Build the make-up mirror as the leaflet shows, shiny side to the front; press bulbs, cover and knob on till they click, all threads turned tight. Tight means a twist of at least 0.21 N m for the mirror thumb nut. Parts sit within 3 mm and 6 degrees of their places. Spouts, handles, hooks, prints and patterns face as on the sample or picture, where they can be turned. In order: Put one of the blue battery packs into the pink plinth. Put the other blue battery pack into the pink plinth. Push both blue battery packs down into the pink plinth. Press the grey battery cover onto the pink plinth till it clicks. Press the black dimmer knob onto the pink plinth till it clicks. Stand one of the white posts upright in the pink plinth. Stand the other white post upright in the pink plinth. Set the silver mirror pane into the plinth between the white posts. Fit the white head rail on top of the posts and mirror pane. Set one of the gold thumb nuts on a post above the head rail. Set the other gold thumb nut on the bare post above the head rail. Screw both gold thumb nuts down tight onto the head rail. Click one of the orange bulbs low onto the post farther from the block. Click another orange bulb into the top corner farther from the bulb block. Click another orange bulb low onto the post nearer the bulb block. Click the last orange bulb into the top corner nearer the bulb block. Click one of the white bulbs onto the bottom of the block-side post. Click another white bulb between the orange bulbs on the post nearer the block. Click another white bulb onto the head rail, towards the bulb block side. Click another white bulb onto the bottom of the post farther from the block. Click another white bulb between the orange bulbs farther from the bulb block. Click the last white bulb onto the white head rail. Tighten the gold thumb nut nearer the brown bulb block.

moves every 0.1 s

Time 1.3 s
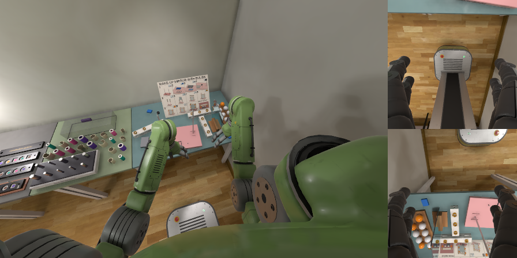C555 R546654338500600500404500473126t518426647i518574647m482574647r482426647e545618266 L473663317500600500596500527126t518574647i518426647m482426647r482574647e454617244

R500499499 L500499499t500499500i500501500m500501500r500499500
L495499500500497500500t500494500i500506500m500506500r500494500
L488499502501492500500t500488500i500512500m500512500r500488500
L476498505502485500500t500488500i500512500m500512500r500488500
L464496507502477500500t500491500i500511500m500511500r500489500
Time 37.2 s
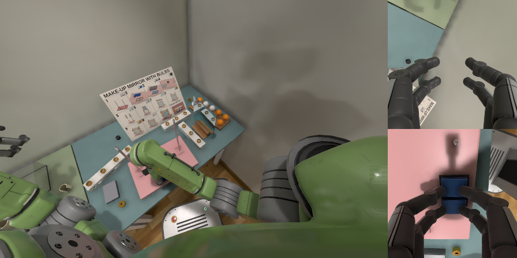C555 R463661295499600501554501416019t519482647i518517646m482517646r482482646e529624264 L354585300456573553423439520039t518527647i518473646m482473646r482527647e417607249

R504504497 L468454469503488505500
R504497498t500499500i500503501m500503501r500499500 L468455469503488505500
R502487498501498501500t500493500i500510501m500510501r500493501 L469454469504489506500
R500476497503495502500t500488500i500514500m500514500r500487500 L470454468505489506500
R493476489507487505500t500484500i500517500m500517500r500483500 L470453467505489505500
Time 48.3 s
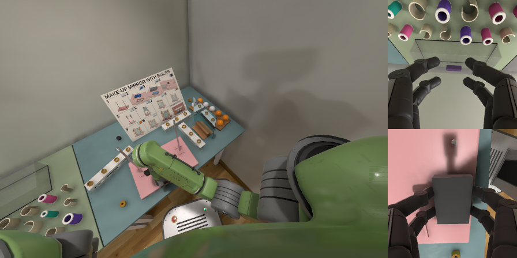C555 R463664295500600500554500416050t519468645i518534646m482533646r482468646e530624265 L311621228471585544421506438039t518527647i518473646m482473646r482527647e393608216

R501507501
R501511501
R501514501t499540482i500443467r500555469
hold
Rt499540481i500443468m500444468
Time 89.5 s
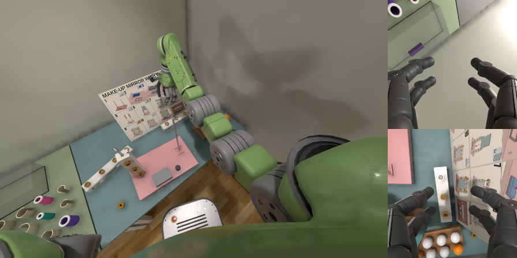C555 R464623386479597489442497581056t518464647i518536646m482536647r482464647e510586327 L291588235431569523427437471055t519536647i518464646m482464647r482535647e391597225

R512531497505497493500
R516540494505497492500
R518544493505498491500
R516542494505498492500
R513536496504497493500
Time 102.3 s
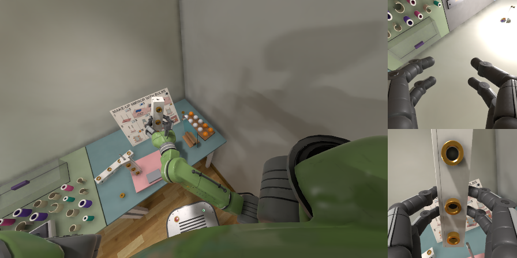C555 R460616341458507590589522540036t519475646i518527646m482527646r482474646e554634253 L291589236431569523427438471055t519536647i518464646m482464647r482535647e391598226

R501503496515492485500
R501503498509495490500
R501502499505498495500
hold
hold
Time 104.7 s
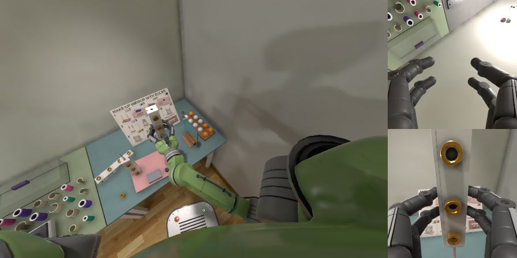C555 R460624339452500588588500548036t518475646i518527646m482527646r482474646e559635251 L291589236431569523427437471055t519536647i518464646m482464647r482535647e390598226

hold
hold
R501511499
R501524499
R501535500
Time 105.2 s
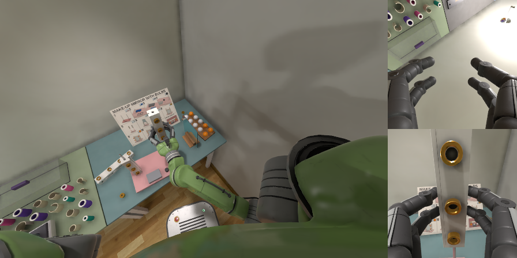C555 R460630339452500588588500548036t518475646i518527646m482527646r482474646e559636251 L291589236431569523427437471055t519536647i518464646m482464647r482535647e391598226

R501541500
R501544500
R501545499
R501545499
R501544500
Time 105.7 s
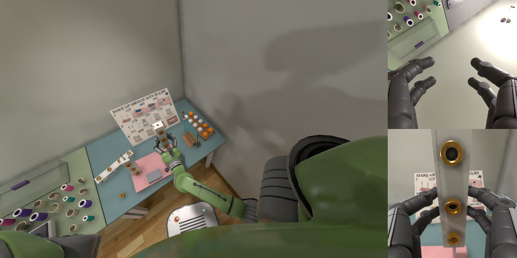C555 R460653339452500588588500548036t518475646i518527646m482527646r482474646e559642251 L291589236431569523427437471055t519536647i518464646m482464647r482535647e390598226

R501544500i501444459m501443461r501554464
R501544500
R501544500
R501544500
R500541500
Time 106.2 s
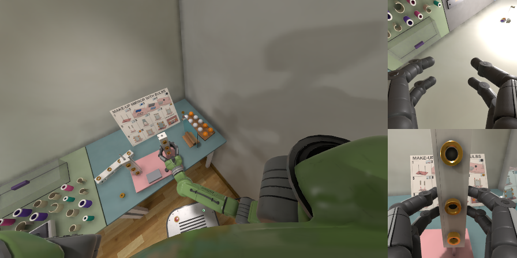C555 R460677339452500588588500548036t518475646i518527646m482527646r482474646e554646253 L291589236431569523427437471055t519536647i518464646m482464647r482535647e390598226

R500536500
R501525500
R501515500
R501509500500500500500
R501505500
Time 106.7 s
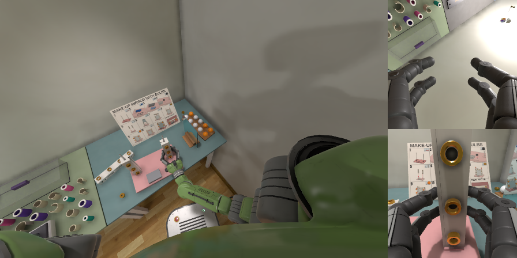C555 R460690339452499588588500548036t518475646i518527646m482527646r482474646e548648256 L291589236431569523427437471055t519536647i518464646m482464647r482535647e391598226

R501504499
hold
hold
hold
R500503500t500523492i500466485m500465486r500532487
R499502500t499500500i500499500m500499500r500501500
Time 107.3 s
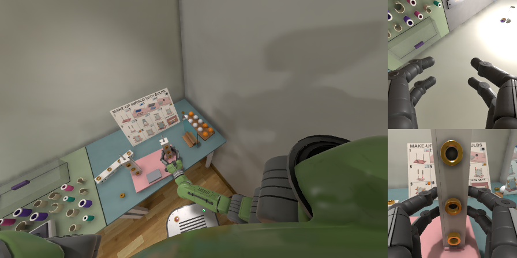C555 R460690340452499588588500548037t518474646i518528646m482528646r482474646e547648257 L291589236431569523427437471055t519536647i518464646m482464647r482535647e390598226

Rt500499500i500501500m500501500r500499500
Rt500498500
Rt500498500i500500499m500500499r500498500
Rt500497500i500501500m500501500r500498500
R503500496t500493500i500505500m500505500r500491500
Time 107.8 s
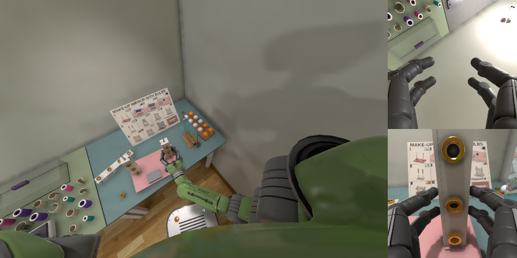C555 R460690339452500588588500548045t518471646i518532646m482532646r482472646e548648256 L291589236431569523427437471055t519536647i518464646m482464647r482535647e391598226

R506499490i500506500m500506500
R510499483t500495500i500505500m500505500
R515498478499501501500t501502501i500497501m500497501r500503501
R520496476493503506500t501509501i500490501m500489501r500511501
R525493479485505512500t500511500i500488500m500488500
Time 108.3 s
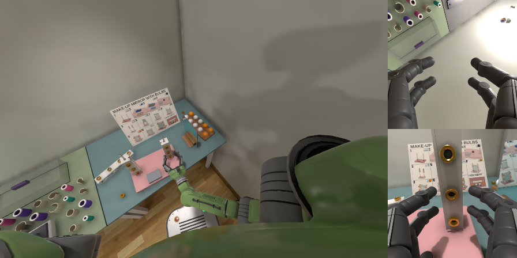C555 R465690330454502589588505546048t519469647i518533647m482533647r482468647e556647254 L292589236431569523427437471055t519536647i518464646m482464647r482535647e391598226

R530488492478509519500t500512500i500488500m500487500r500512500
R532482506473512523500t500506499i500491498m500491498r500508498
R529479516471515525500t500521492i500470488m500469487r500530487
R525478522472517525500t500502500i500497500m500497500r500503500
R520477526473518525500t500511496i500484494m500484494r500516494
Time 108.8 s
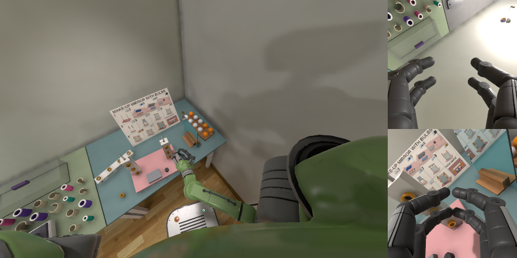C555 R480681334468530590582556511002t518490642i518508641m482507641r482493641e568641247 L291589236431569523427437471055t519536647i518464646m482464647r482535647e390598226

R517476529473520525500t500491505i500511506m500512506r500488506
R514477530474522524500i500508503m500509503
R511478531475524523500t500492503
R508478531475525522500
R507478531476526520500
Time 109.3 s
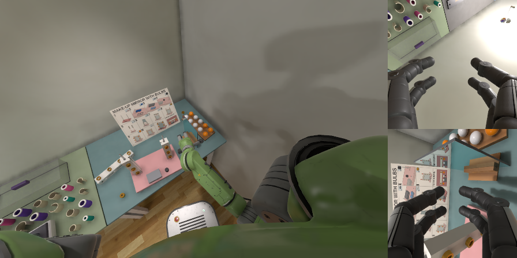C555 R488669352484562577537576446021t519481647i518518646m482519646r482482647e555640249 L291589236431569523427437471055t519536647i518464646m482464647r482535647e390598226

R506479531477528518500
R505480531478529517500
R504481529478530516500
R505483528478531514500
R505484527478532513500
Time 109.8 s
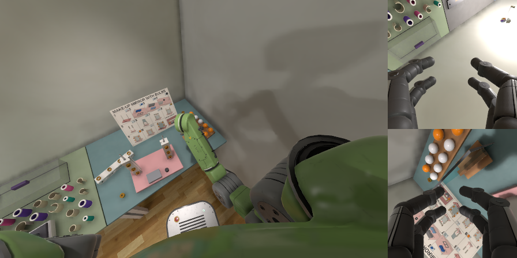C555 R491660366497584554483553417022t519481646i518519646m482519646r482481647e535634273 L291589236431569523427437471055t519536647i518464646m482464647r482535647e391598226

R505486525479532511500
R506489522479532509500
R506493520479532507500
R506499516480529506500
R505503512482526505500
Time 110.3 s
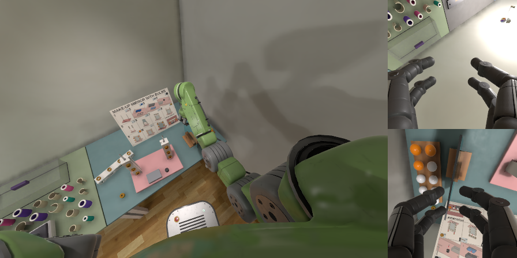C555 R493657377503599514427511433022t519481646i518519646m482519646r482481647e524619300 L292589235431569523427437471055t519536647i518464646m482464647r482535647e391598225

R504505507486519503500
R503504503491511501500
R502503500496505501500
R502501499499502501500
R501500499500501500500
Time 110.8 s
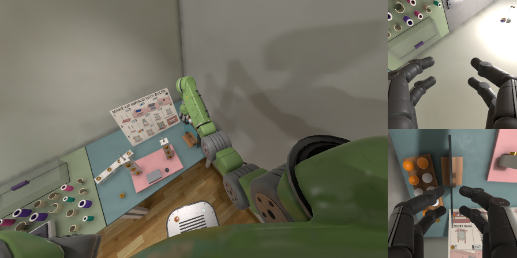C555 R494659378502600502417502445022t519481646i518519646m482519646r482481647e523614308 L292589235431569523427437471055t519536647i518464646m482464647r482535647e391598225

R501499499
hold
hold
R503506499
R505514499499500501500
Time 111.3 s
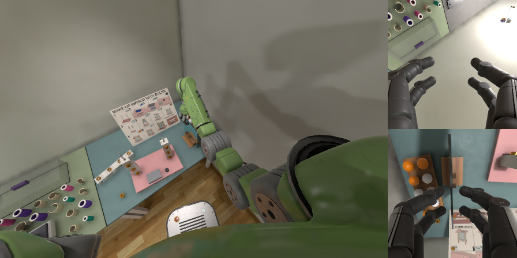C555 R494661378502600501417502445022t519481646i518519646m482519646r482481647e523614308 L292589235431569523427437471055t519536647i518464646m482464647r482535647e391598225

R504524499
R502531499
R502536499
R502535500t500502500i500498500m500498500r500503500
R502525500t500505500i500496500m500496500r500505500
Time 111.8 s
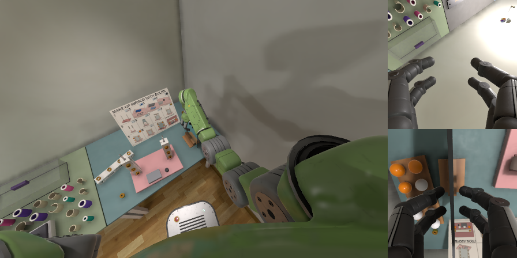C555 R495678378502600500417501445020t519482646i518518646m482518646r482482647e524621307 L292589235431569523427437471055t519536647i518464646m482464647r482535647e391598225

R502514499r500506500
R502506499t500505500i500496500m500496500r500506500
Rt500505500i500496500m500496500r500506500
R501500499t500505500i500496500m500496500r500506499
Rt500505500i500496500m500496500r500506499
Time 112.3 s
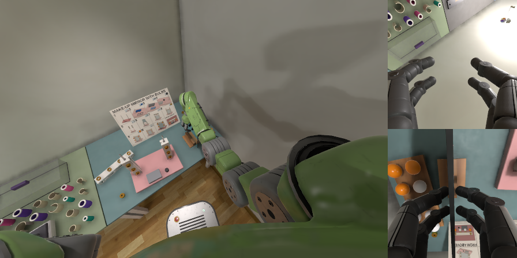C555 R495681378501600501416502445006t519490646i518512646m482513646r482491647e525622307 L292589235431569523427437471055t519536647i518464646m482464647r482535647e391598225

Rt500505500i500496500m500496500r500505500
Rt500505500i500496500m500496500r500505500
Rt500504500i500495500m500495500r500499500
Rt500516491i500475487m500475487r500525486
Rt500532476i500455464m500455464r500544462
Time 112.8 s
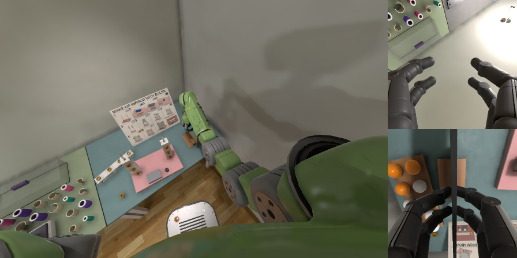C555 R495681378501600501417502445000t519494646i518509647m482508646r482494646e525622307 L292589235431569523427437471055t519536647i518464646m482464647r482535647e391598225

R501495499t500542461i500447441m500447442r500553439
R501488499t500540463i500448442m500448443r500552440
R501479500t500539464i500448443m500449444r500551442
R501471499500499500500t500538465i500448444m500449445r500551443
R499462499499497500500
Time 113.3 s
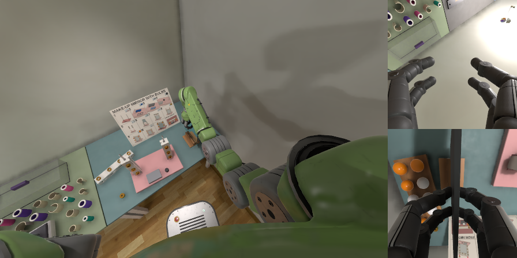C555 R495671378501600501417501444000t519496644i518508645m482508645r482495645e524620307 L292589235431569523427437471055t519536647i518464646m482464647r482535647e391598225

R494456498497493500500
R481453497494485501500
R467453494493476503500
R455457489496470505500
R449465483500468506500
